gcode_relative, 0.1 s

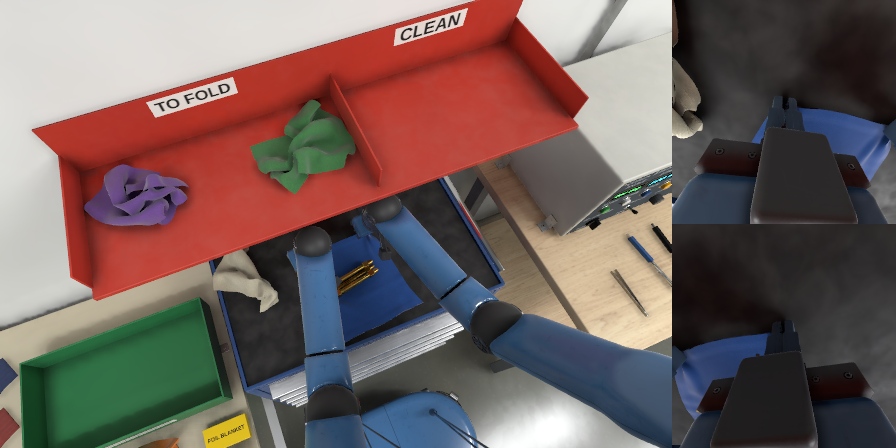R 650 -68 18, 28 2 -96, 7 -100 0, 4. L 628 106 18, 27 4 -96, 15 -99 0, 6. Base. Camera 238 157 991, 42 -14 -90, -37 -93 -2

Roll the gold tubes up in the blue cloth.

T1 G91 G1 X0.3 Y0.5 Z4.0 A0.0 B0.0 C0.0 S4.0
T2 G91 G1 X0.4 Y0.7 Z3.0 A0.0 B-0.2 C0.0 S3.5
